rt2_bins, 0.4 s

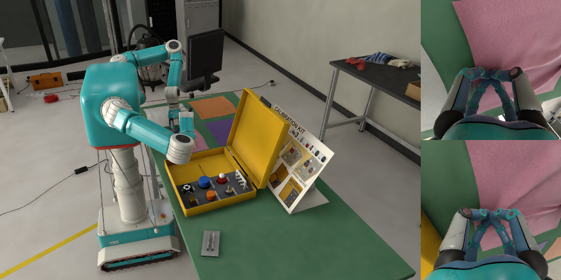R 329 -163 14, -2 26 -97, 64 74 18, 4, tips 0 -11 120, 5 0 117, 0 7 118, -6 0 118. L 312 25 13, 3 -26 -97, 77 -61 18, 5, tips 0 9 119, 9 0 119, 0 -9 119, -6 0 117. Base. Camera 166 -1473 952, 18 81 -56, 97 -22 -1

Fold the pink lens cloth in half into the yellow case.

0 128 126 127 128 128 128 255 128 130 127 127 128 127 128 126 128 130 128 127 128 130 127 128 128 128 252 128 126 128 123 128 128 128 133 128 130 128 128 128 128 128
